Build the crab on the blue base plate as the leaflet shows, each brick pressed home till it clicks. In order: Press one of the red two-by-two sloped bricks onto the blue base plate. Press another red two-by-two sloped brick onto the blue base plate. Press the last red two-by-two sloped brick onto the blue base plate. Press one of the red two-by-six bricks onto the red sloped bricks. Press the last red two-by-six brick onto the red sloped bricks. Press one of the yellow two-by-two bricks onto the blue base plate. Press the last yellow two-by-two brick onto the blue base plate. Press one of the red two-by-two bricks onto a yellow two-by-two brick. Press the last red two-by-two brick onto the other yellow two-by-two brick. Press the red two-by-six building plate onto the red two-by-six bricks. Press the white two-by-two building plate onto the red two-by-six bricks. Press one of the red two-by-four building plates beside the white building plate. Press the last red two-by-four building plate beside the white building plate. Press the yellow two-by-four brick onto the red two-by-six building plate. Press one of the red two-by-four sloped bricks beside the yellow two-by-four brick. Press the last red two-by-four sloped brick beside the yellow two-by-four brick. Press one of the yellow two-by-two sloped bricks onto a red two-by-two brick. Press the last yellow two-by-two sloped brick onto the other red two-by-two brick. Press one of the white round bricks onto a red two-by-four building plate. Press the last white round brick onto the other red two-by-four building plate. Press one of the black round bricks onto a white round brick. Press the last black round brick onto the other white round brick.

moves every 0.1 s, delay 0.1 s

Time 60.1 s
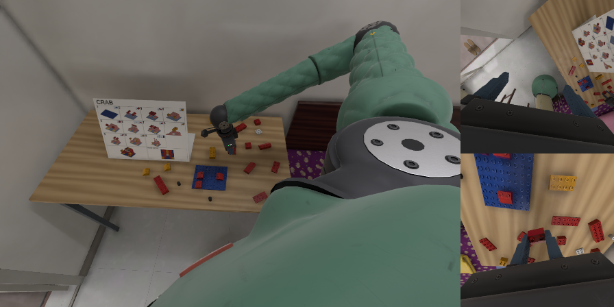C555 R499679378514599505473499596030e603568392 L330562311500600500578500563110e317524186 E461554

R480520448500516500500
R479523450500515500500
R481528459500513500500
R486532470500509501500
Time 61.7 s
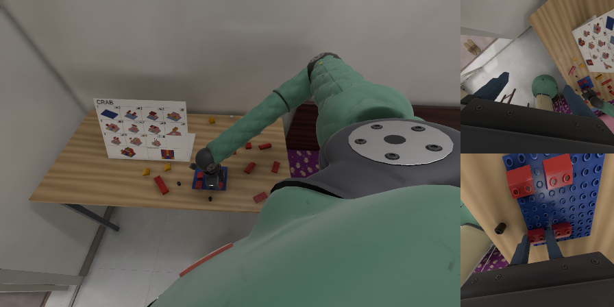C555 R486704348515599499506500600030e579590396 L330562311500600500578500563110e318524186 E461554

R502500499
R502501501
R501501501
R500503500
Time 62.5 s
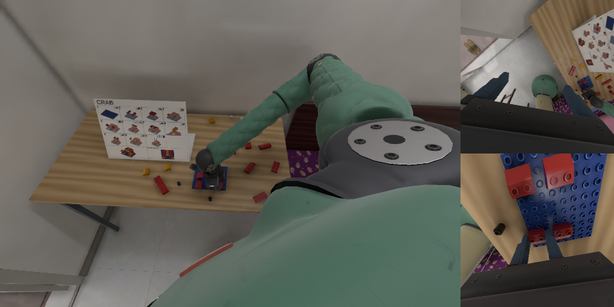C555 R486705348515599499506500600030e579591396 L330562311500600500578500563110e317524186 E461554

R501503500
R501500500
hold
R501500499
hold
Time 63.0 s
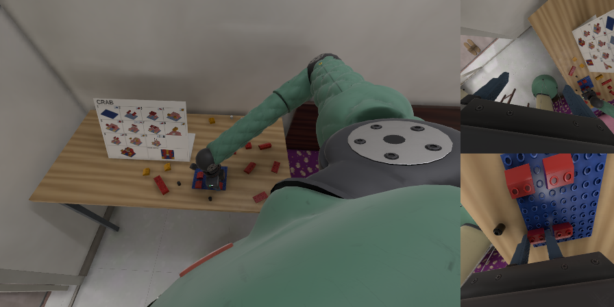C555 R486704348515599499506500600030e579591396 L330562311500600500578500563110e318524186 E461554

hold
R501500499500500500510
hold
hold
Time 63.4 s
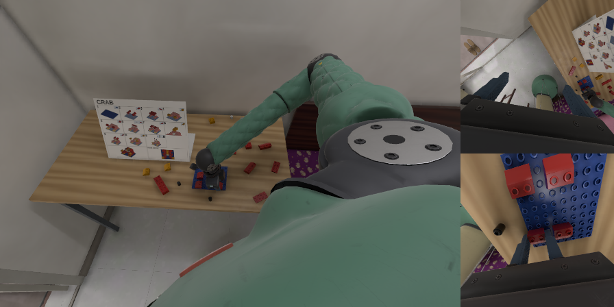C555 R486704348515599499506500600038e579591396 L330562311500600500578500563110e318524186 E461554

hold
R501497499
R501490499
R500480499
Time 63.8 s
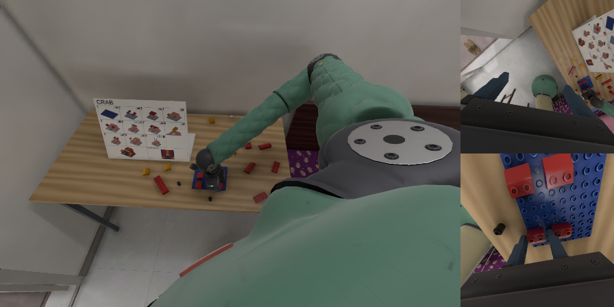C555 R487704348515599499506500600040e579591396 L330562311500600500578500563110e318524186 E461554

R497466500500501501500e502485504
R491458500501504502500e501483505
R475467500501510503500e486492506
R459485500500515503500e469505507
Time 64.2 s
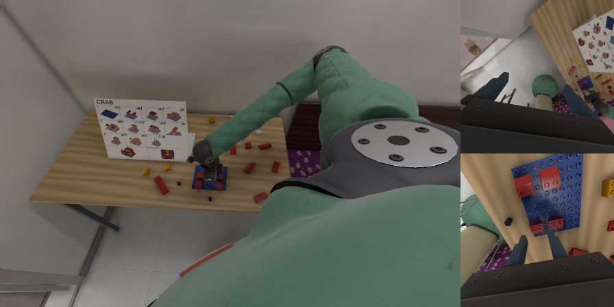C555 R484690348513599499511499599040e582585397 L330562311500600500578500563110e318524186 E461554

R451498500500518503500
R450502500501518503500
R451504500501518503500
R451506500501519503500
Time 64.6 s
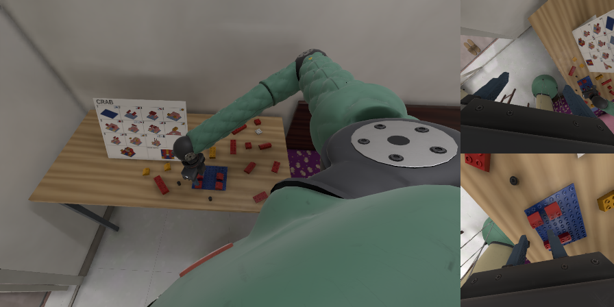C555 R464689348508600497535500594040e569589399 L330562311500600500578500563110e318524186 E461554

R450507500502519503500e457519498
R451507501502518503500e457517497
R450508501502518503500e457518495
R451509501502518503500e458519493
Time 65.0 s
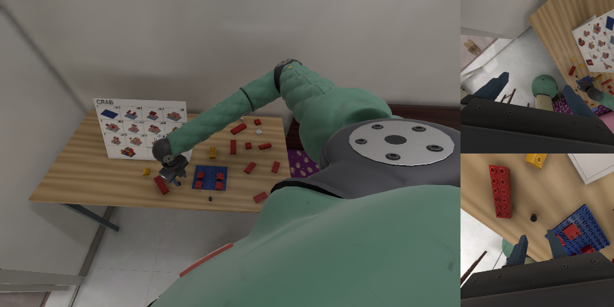C555 R442693349504600497559500580040e552597398 L331562311500600500578500563110e318524186 E461554

R454508502502517503500e461518492
R458508501502516503500e464516491
R470506500502512502500
R481503500501508501500
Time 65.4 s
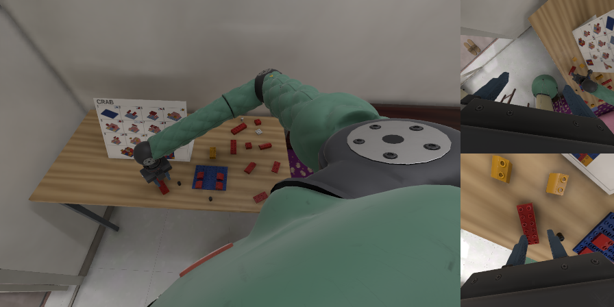C555 R423697349501600499577500564040e537604395 L331562311500600500578500563110e319524186 E461554

R492501501
hold
hold
hold
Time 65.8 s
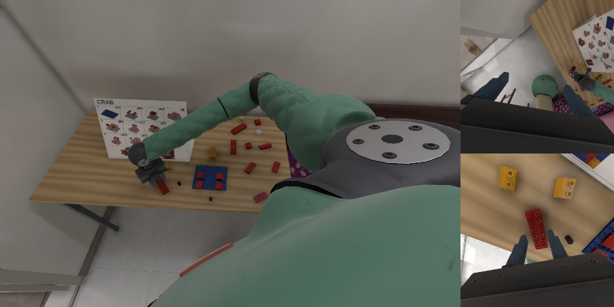C555 R420698350501600500580500560040e532606394 L331562311500600500578500563110e318524186 E461554

hold
hold
R502499500
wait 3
R502508500
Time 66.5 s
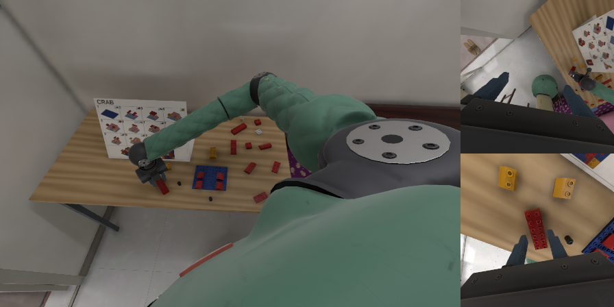C555 R420698350500600500580500560040e533606394 L331562311500600500578500563110e318524186 E461554

R501517500500501500500
R501520499
R501517499
R502509500
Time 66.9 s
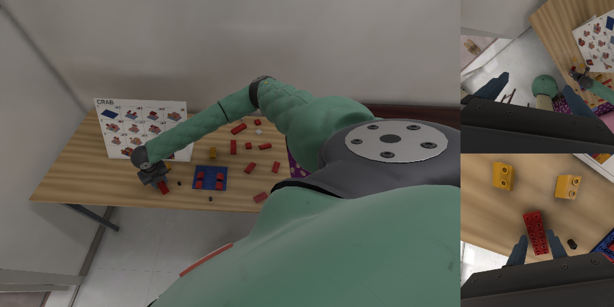C555 R420704350501600500581500559040e532609392 L331562311500600500578500563110e318524186 E461554

R502503500
R501499500
hold
hold
hold
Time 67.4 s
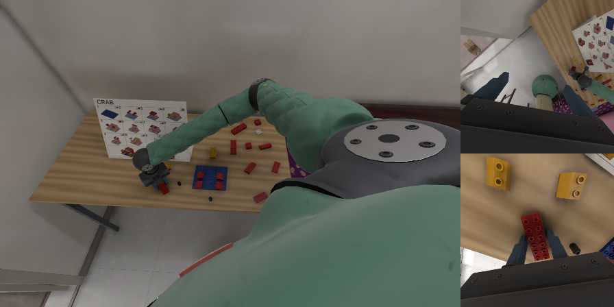C555 R420707350500600500581500559040e532610392 L331562311500600500578500563110e318524186 E461554

R501499500500500500460
hold
hold
hold
R504494499500499501500
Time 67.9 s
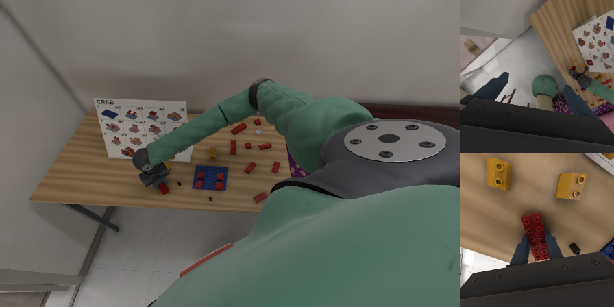C555 R420707350501600500581500559030e532610392 L331562311500600500578500563110e318524186 E461554

R508487499500497501500e502493504
R518482500500492500500e509486508
R530480500500487500500
R539481499500483500500
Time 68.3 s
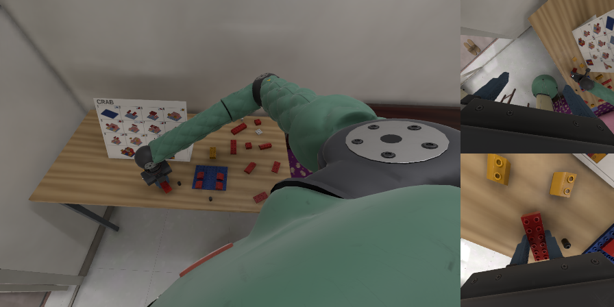C555 R425702350500600500576500565030e535607394 L331562311500600500578500563110e319524186 E461554

R544484499500482500500
R543488500500481499500
R542491500500481499500e529483506
R542493499500481499500e529483505
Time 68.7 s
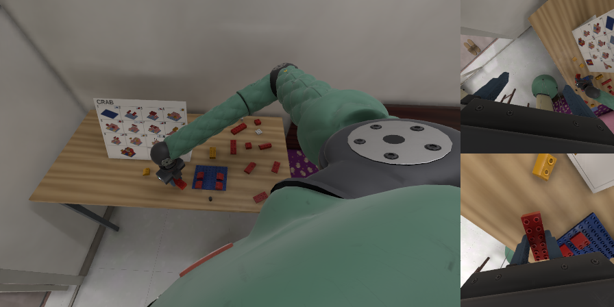C555 R442696349500600500555500583030e549600397 L331562311500600500578500563110e318524186 E461554

R542494499500482500500e529484503
R542495499500482500500
R542497499500482500500
R541499499499482500500
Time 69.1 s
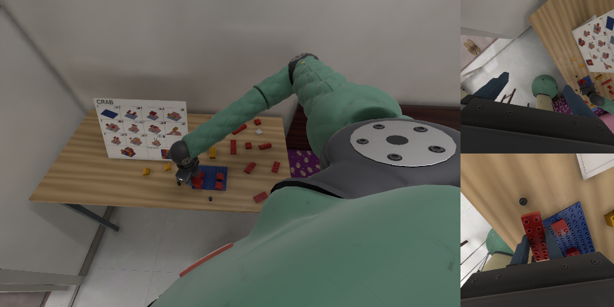C555 R459694349500600501531499595030e564592398 L331562311500600500578500563110e318524186 E461554

R540502500499483500500
R532504500500486499500
R522507499500491499500
R512505499500495500500
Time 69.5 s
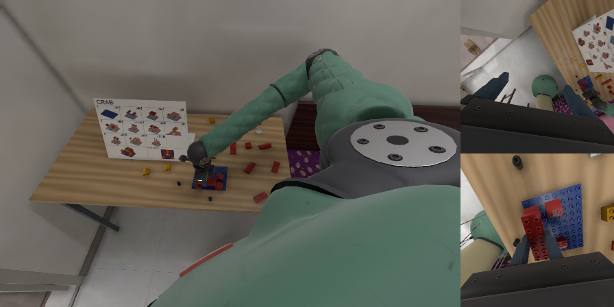C555 R473695349500600500509500600030e577588397 L330562311500600500578500563110e317524186 E461554

R505502499500498500500
hold
hold
R501499500
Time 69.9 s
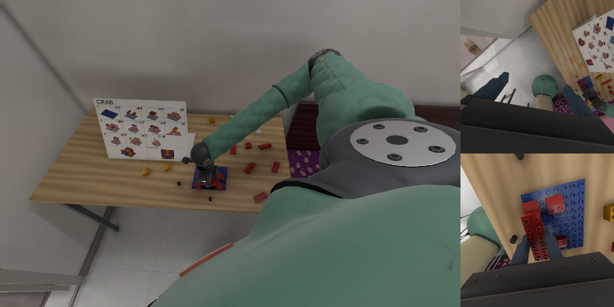C555 R475696349500600500506500600030e579588397 L330562311500600500578500563110e318524186 E461554

R501502499
R501506498
R501507498
R501504500
Re494500501
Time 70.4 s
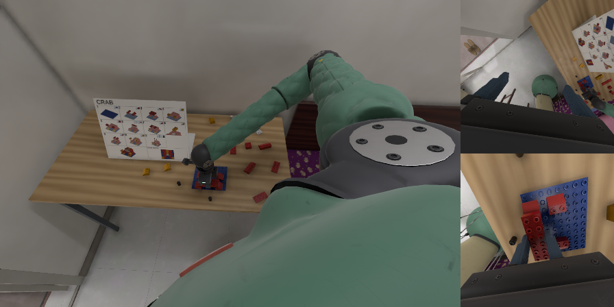C555 R475699349500600500506500600030e578589396 L330562311500600500578500563110e318524186 E461554

R499499500
hold
R500499498
R501500498
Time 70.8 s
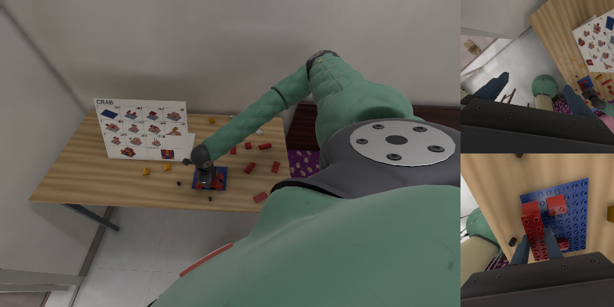C555 R475699349500600500506500600030e578589397 L330562311500600500578500563110e318524186 E461554

R501502499
R501504500
R501507500
R501508500
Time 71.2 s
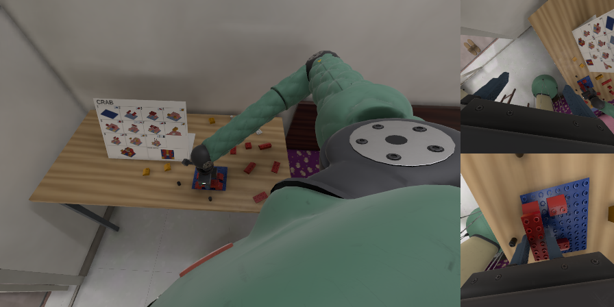C555 R475700349500600500506500600030e577589397 L330562311500600500578500563110e318524186 E461554

hold
R501503500
R501500500
R501499500
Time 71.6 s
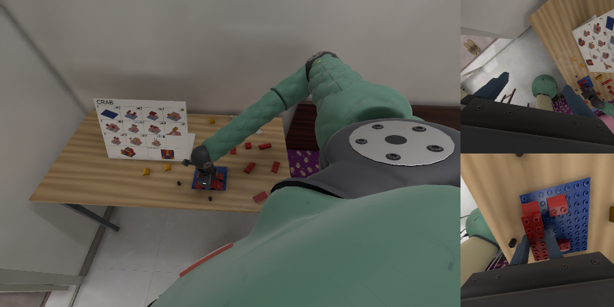C555 R475700349500600500506500600030e577590397 L330562311500600500578500563110e318524186 E461554

hold
hold
R501499499500500500510
hold
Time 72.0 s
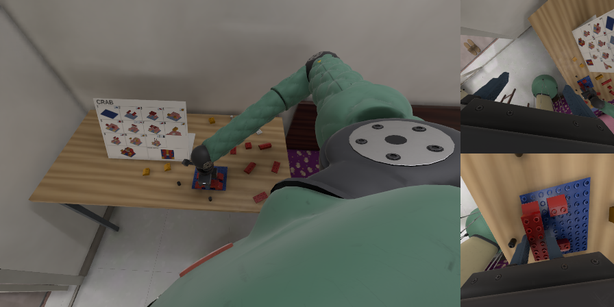C555 R475700349500600500506500600030e578590396 L330562311500600500578500563110e318524186 E461554

hold
hold
R501497500
R501489500
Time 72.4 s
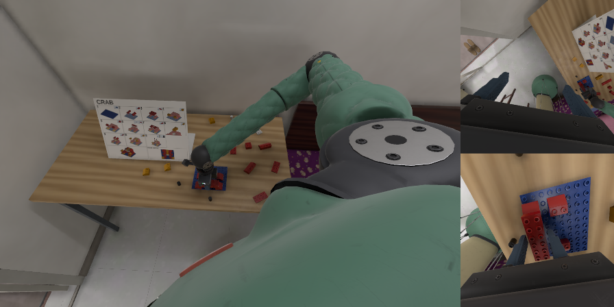C555 R475700348500600500506500600040e577590396 L330562311500600500578500563110e318524186 E461554

R501479500e501490503
R504468505500499500500e506481504
R507462513500497500500e514476503
R513471529500493500500e522475500
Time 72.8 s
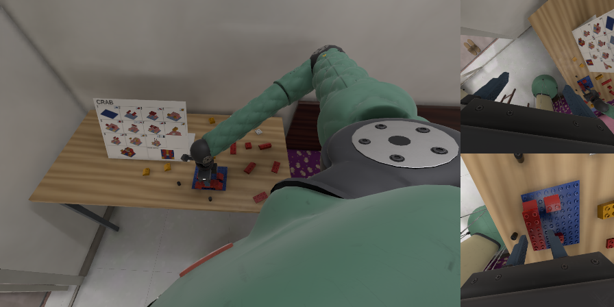C555 R476690350500600500505500600040e580585397 L330562311500600500578500563110e318524186 E461554

R518488542500490500500e525477498
R522498550500489500500e525482495
R522502550500488500500e522484495
R522504551500488500500
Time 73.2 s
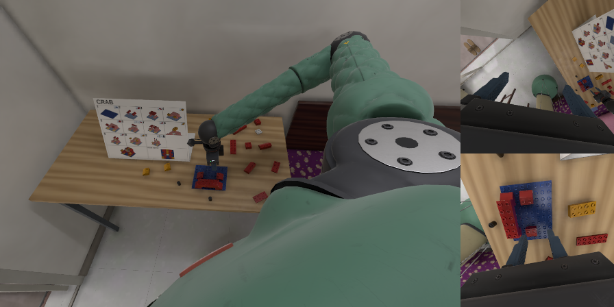C555 R483685368500600500491500600040e591575396 L330562311500600500578500563110e318524186 E461554

R521505550500488500500
R521506549501488500500
R521506550501488500500
R522507549500489500500e507493498
